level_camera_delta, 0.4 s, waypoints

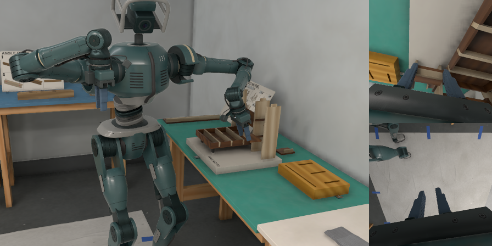R -252 355 1192, 0 100 0, 55 0 -84, 24. L 293 608 1646, 32 94 12, -34 0 94, 57. Base. Camera 744, 1 32 95, 100 -3 0

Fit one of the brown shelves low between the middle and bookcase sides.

R500500500500500500500 L510500504499500500496 B500500500
